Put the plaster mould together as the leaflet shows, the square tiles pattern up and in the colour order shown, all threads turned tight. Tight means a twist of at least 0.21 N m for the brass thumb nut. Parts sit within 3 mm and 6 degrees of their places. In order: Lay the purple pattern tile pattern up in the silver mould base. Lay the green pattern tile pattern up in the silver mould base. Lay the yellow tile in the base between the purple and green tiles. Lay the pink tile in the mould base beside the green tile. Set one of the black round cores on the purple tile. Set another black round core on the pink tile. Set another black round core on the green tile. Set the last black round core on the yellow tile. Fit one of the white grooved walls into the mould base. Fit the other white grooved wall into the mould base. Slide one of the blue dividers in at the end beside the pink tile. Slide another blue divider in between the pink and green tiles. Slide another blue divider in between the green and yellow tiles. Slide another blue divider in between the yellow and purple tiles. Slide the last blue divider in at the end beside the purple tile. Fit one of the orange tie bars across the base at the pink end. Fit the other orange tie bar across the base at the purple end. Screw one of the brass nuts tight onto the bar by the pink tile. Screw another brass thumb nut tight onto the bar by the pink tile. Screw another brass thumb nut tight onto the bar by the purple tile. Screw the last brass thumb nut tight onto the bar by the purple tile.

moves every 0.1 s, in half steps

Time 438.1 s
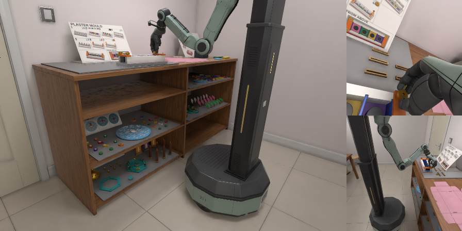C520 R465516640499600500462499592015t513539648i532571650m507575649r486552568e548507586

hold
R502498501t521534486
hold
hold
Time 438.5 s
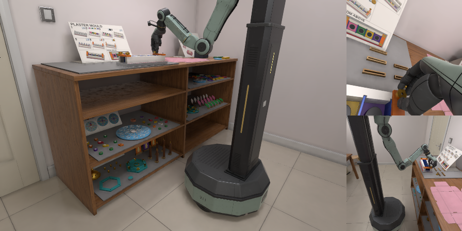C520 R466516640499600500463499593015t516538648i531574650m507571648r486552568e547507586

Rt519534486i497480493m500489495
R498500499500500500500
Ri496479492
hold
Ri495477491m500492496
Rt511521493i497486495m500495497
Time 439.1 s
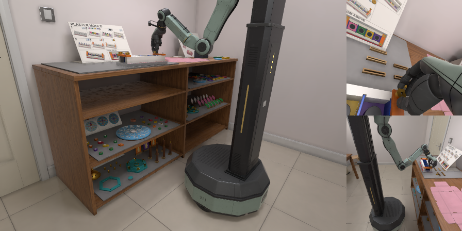C520 R466516640499600501463499593014t517539648i532574651m507570648r486552568e548507586

R492500498t502504499i500498499m500499499
Rt500499500i500501500m500501500
hold
R493500496t502500500i500501500m500501500
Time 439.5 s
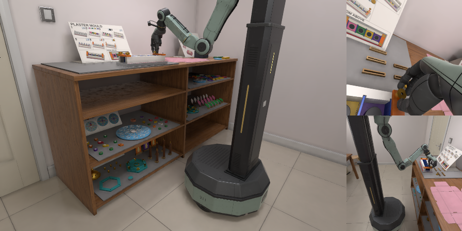C520 R466516640499600501463499593018t515536648i533575651m507571648r486552568e547507586

R493500496498498499500t502500500i500501500
R495500497498492499500t503497500i500505500m500504500
R495500497500480500500t503493500i499508500m501510501r500498505
R495500497499470502500t504494500i499505500m502513502r500497507
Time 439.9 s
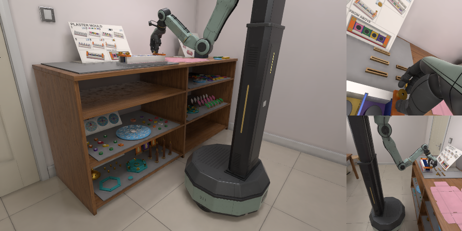C520 R465516640500600500454500589030t518531649i532582651m507579649r486550571e548507586

R498500499499466502500t502497500i499501499m502510501r500497508
R502500501500464500500t501501500m501502501r500499506
R503500499500462500500m500497500r500500505
R502500501499464502500i499500500
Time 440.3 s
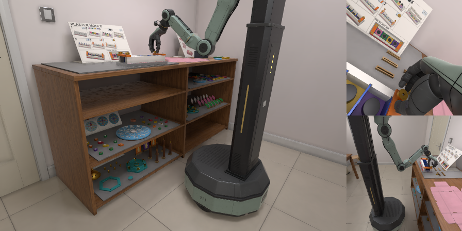C520 R465516640500600500431500573032t520531649i531581650m508582650r486548579e551508587

R501500503500464500500
R499500502500464500500
R500500500499464502500
R501500498499470502500
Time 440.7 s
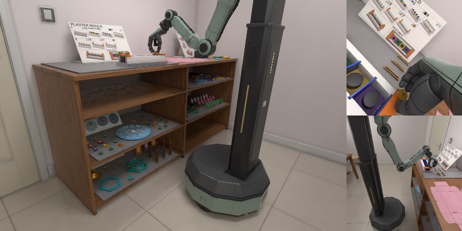C520 R465516640499600500414500551031t520531649i530581650m508582650r486548579e553508590

R500500500500484500500
R500498500
hold
hold
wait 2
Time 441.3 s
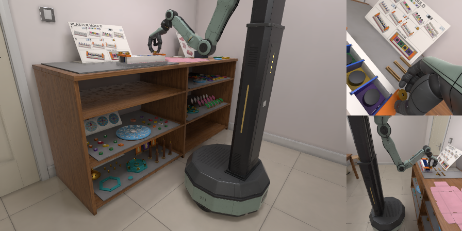C520 R465516640500600500412500548031t520531649i530581650m508582650r486548579e553508591

R500502500
hold
hold
hold
R503500499t499502500i500498500m500498500
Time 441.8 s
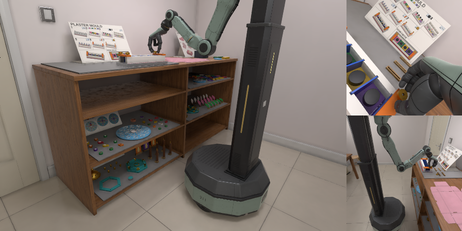C520 R465516640500600500412500548031t520531649i530581650m508581650r486548579e553508591

R503500499500502500500t499504500i500496500m500496500
Rt500504500i500496500m500496500
R500500500500502500500t500504500i500496500m500496500
Rt500504500i500496500m499500500
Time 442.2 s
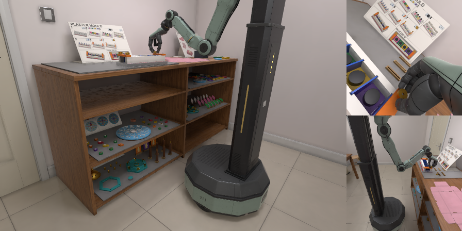C520 R466516640499600500413500549022t520536649i530576650m508578650r486548579e553508591

R500500500500502500500t500504500i500496500m500501500
Rt500499500i501500500m500499500
R500500500500504500500t501511497i499495498m500494498r500500499
R500500500500514500500t502521493i498490497m499489496r500500496
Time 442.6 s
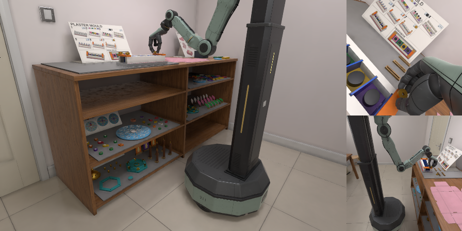C520 R466516640499600500414500552019t519538648i531575650m508577650r486548579e553508590

R500500500500524500500t502522493i498489497m499489496
R500498500500530500500t503522493r500500496
R500498500500534500500r500500497
R499498502500536500500m500490496r500500497
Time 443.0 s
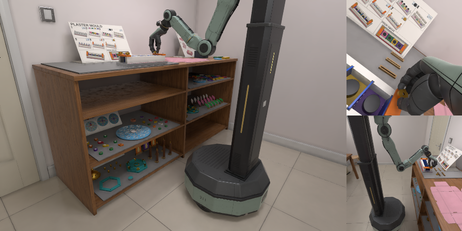C520 R465516640499600499429500570016t516539648i531573650m507576649r486548574e553508588

R501498503500536500500t506523492i498489496m500489496r500501497
R501498503501536498500t508526491i498488496m500487495r500501497
R501498503501538498500t510529489i497487495m500486494r500501497
R502498504500538500500t512530488m499485493r500501497
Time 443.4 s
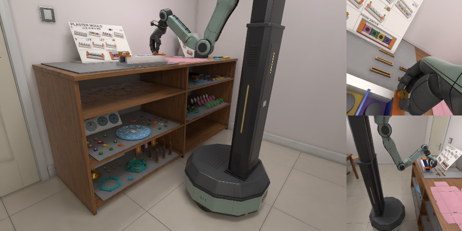C520 R465516639499600500451500587015t512540647i532571649m508576650r486550570e550507586

R504498505500536500500t514530488m499484493
R502500501500492500500t516530488r500501498
hold
R503498502500492500500t518530489r500501499
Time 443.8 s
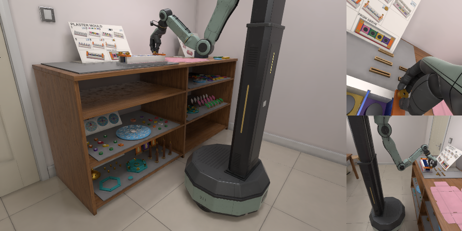C520 R465516639498600500450500586015t512540647i531571649m508577650r486551567e549507586

hold
Rt517530488i497487495
Rt512520494i498492497m499489496
Rt503505499i499498499m500497499
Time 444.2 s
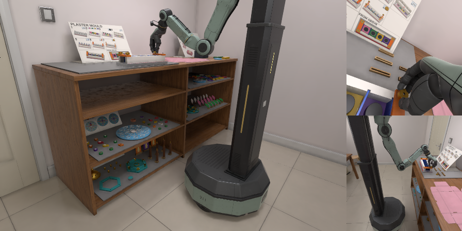C520 R465516639499600500449500586015t513540647i532572649m508577650r486551567e550507586

Rt500499500i500501500m500501500
hold
Rt501500500i500501500m500501500
Rt501500500i499501500
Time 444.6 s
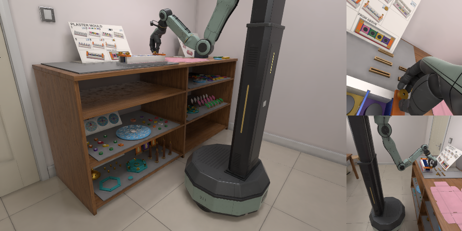C520 R465516639499600500450500587020t512537648i532574649m508579650r486551567e549507586

Rt501497500i499504500m500503500
Rt504491500i499509500m500507500r500498505
Rt506490500i499511500r500499506
R500500500t505494501i499506501m500503500r500499508
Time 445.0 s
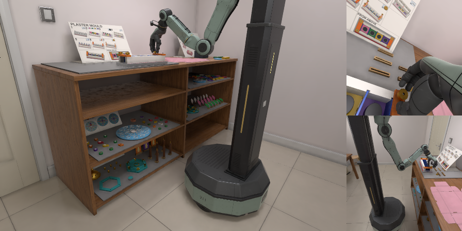C520 R465516640499600500450500587037t517529648i531584649m508585650r486550572e549507586

Rt503499501r500499507
Rt502501501i500499500m500498500r500499505
Rr500499503
Rt501500500m500499500
Rr500500501
R500498500
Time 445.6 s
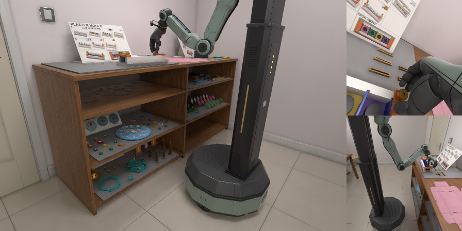C520 R465516640499600500450500587036t519529649i531584650m508584650r486548579e549507586

R500496500
R500492500
R500484500
R500472500
